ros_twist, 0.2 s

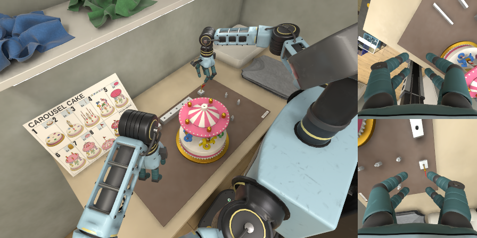R 551 -345 999, -1 1 -100, 95 -30 -2, 36, tips 18 -26 131, 19 26 131, -19 26 131, -19 -26 131. L 342 221 1118, 0 0 -100, 51 -86 0, 32, tips 19 24 131, 19 -24 131, -19 -24 131, -19 24 131. Base. Camera 108 334 1664, 43 -44 -79, -76 -65 -6

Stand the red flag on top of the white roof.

right_twist: {linear: {x: 0.048, y: -0.067, z: -0.116}, angular: {x: 0.01, y: -0.03, z: 0.55}}
right_gripper: {position: 0.036}
right_thumb: {thumb_x: 0.000, thumb_y: 0.000, thumb_z: 0.000}
right_index: {index_x: 0.000, index_y: 0.000, index_z: 0.000}
right_middle: {middle_x: 0.000, middle_y: 0.000, middle_z: 0.000}
right_ring: {ring_x: 0.000, ring_y: 0.000, ring_z: 0.000}
left_twist: {linear: {x: 0.000, y: 0.000, z: 0.000}, angular: {x: 0.00, y: 0.00, z: 0.00}}
left_gripper: {position: 0.032}
left_thumb: {thumb_x: 0.000, thumb_y: 0.000, thumb_z: 0.000}
left_index: {index_x: 0.000, index_y: 0.000, index_z: 0.000}
left_middle: {middle_x: 0.000, middle_y: 0.000, middle_z: 0.000}
left_ring: {ring_x: 0.000, ring_y: 0.000, ring_z: 0.000}
cmd_vel: {linear: {x: 0.000, y: 0.000}, angular: {z: 0.00}}
